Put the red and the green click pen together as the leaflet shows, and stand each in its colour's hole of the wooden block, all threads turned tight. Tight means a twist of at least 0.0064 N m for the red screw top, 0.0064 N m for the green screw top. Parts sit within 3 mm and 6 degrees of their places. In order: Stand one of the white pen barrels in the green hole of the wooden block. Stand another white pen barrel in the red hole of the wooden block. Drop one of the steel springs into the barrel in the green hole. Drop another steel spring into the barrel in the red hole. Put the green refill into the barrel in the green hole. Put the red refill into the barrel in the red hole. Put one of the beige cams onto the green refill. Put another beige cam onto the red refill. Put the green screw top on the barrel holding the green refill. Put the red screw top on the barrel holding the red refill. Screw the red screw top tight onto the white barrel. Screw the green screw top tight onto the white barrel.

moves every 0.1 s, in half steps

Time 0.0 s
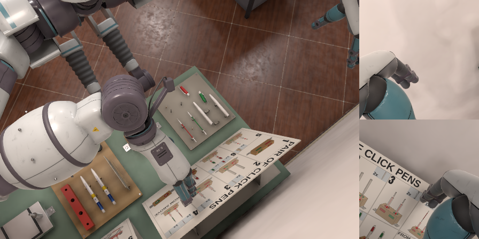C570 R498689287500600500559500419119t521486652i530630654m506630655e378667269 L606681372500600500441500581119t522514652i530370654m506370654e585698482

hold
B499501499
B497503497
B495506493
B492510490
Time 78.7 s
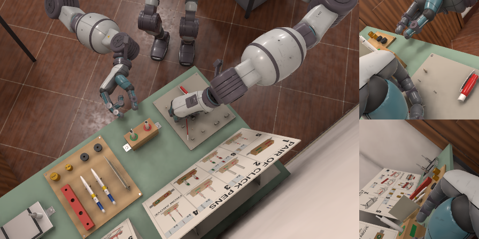C570 R458745348554505416416500445017t521532654i523584655m509554593e374780482 L508757347500600499597500523000t524452633i528434635m509446585e620702421

hold
L499486504
L500472515m500499499
L497470532
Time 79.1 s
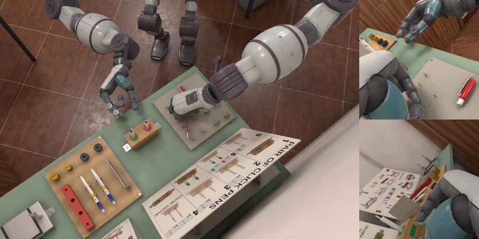C570 R458746348554505416416500445017t521532654i523584655m509554593e374780482 L508753349500600499597500523000t524452633i528434635m509445584e621701421

L492478550500498500500
L478486552502488499500
L463494544502476499500
L449502531500466500500e493484491
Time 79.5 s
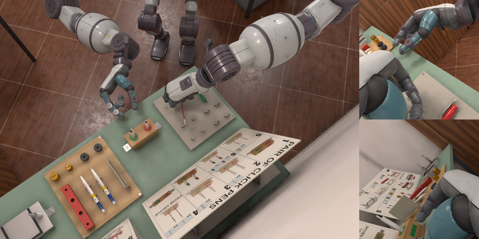C570 R458745348554505416416500445017t521532654i523584655m509554593e374780482 L502751359501600500594499535000t524452633i528434635m509445583e623699424

L443508518500460500500
L455514509501466502500
L471524506501478502500
L488528503498490501500
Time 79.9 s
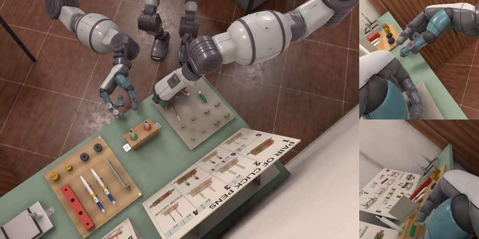C570 R458745348554505416416500446017t521532654i523584655m509554593e374781482 L493755361500600500584500554000t524452633i528434635m509445583e620699420

L496524501
L500514500500500500500
hold
hold
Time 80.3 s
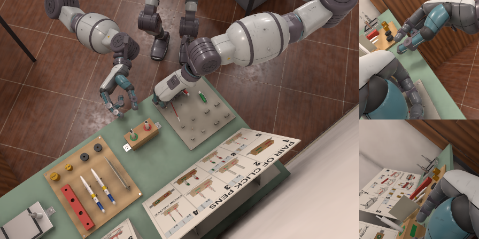C570 R458745348554505416416500445017t521532654i523584655m509554593e374781482 L493757361500600500584500555000t524452633i528434635m509445583e620700420

hold
Lt500498499i500501500
Lt499500500i500500501
Lt500501500i500499500
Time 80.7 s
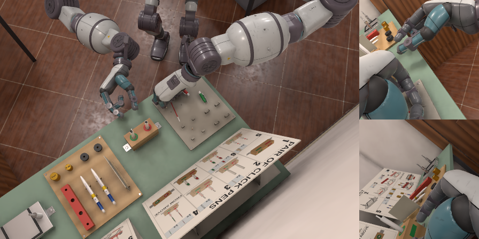C570 R458745348554505416416500445017t521532654i523584655m509554593e374781482 L493757361500600500584500555000t524452634i528434635m509445583e620700420

hold
Lt501502500i500498500
Lt500502500i499497500
Lt500506500i499493500m500500501
Lt500508501i498490501m500501505
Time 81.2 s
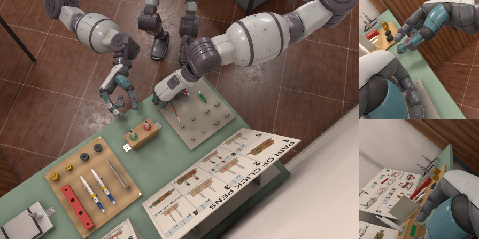C570 R458745348554505416416500445017t521532654i523584655m509554593e374781482 L493757361500600500584500555000t524454633i528431634m509445583e620700420

Lt500509500i498490501m500502505
Li499492501m500500507
Lt500505500i499494501
Lt500499500i499498501m500499504
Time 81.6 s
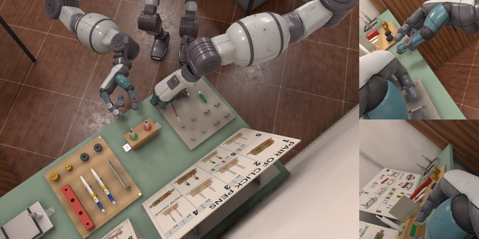C570 R458745348554505416416500445017t521532654i523584655m509554593e374781482 L493757361500600500584500555008t524463633i526422634m509446591e620700420

Li500500501
Lt500495499i500502500m500500498
Lm500501496
Li500502500
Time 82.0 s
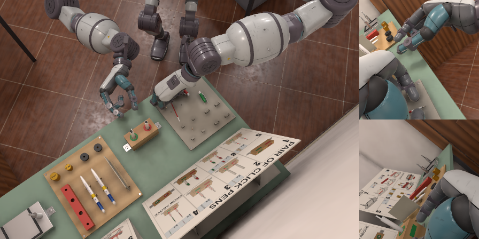C570 R458745348554505416416500445017t521532654i523584655m509554593e374781482 L493757361500600500584500555005t524459632i526423634m509446590e620700420

Lm500500496
Lm500500496
Lt500499500i500501500
Lm500500497
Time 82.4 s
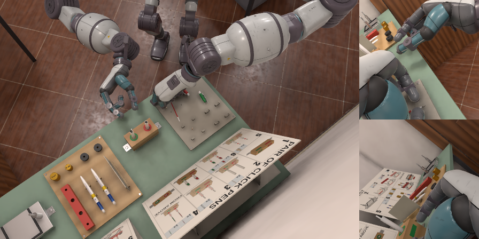C570 R458745348554505416416500445017t521532654i523584655m509554593e374781482 L493757361500600500584500555002t524458632i527425634m509446585e620700420

L501492498t500499500m500499498
L503478495t500499500i500501500
L511468474500502500500t500501501i500500501m500499508
L528468444500504500500m500501509
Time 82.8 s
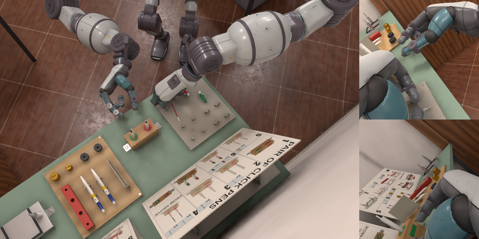C570 R458745348554505416416500445017t521532654i523584655m509554593e374781482 L493754360500600500584500554002t524457632i527425634m509445584e620699420

L537476425500506500500m500500507e497488497
L539480420500508500500m500500503e491488492
L531490435500506500500e491494492
L519508459
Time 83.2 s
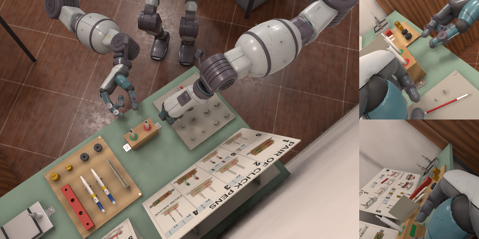C570 R458746348554505416416500446017t521532654i523584655m509554593e374781482 L502749343500600500587500550003t524458633i527425635m509446592e618697419

L508514479
L504508493
hold
hold
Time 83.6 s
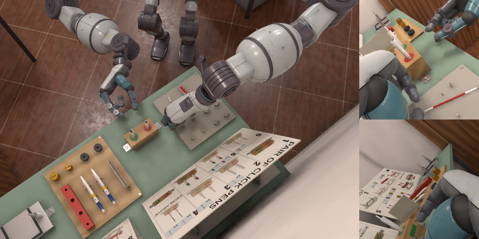C570 R458745348554505416416500445017t521532654i523584655m509554593e374781482 L503751341500600500587500550003t524458633i527425635m509446593e618698418

hold
L495512506500502500500
L493524510498504501500
L493530510
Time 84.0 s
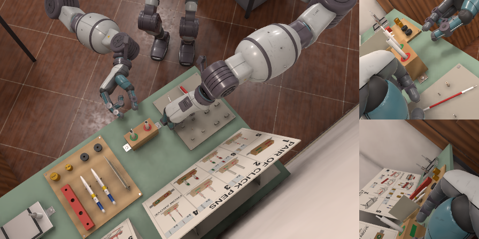C570 R458745348554505416416500445017t521532654i523584655m509554593e374781482 L502753342500600500587500549003t524458633i527425635m509446593e618699418

L497528505
L498516501
hold
hold
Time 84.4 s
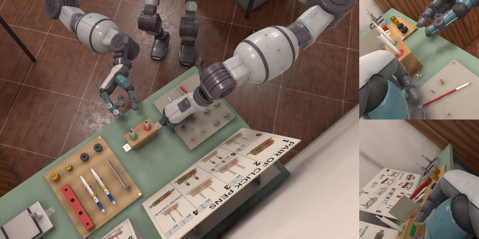C570 R458745348554505416416500445017t521532654i523584655m509554593e374781482 L502757342500600499587500548003t524458633i527425635m509446593e618701419

Li500499501
hold
L502502499
Li499499501
L500504500
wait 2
Lt500497500i500503500
L500502500t500495500i500505500
hold
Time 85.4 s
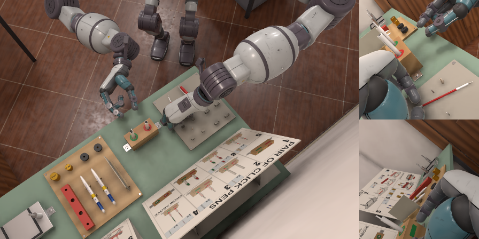C570 R458745348554505416416500445017t521532654i523584655m509554593e374781482 L502757342500600499587500549000t524456633i527427635m509446593e618701419

Lt500496500i500504501
Lt500497500i500504501
Lt500497500i500504501
Lt500497500i500504500
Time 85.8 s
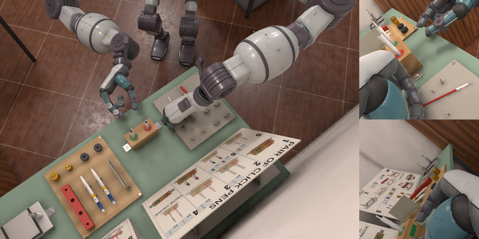C570 R458745348554505416416500445017t521532654i523584655m509554593e374781482 L502757342500600499587500549000t524452633i528433635m509446593e618701419

Lt500501500i500501500
Lt500498499i500502499m500500498
Lm500501496
Lt500497499i500503499
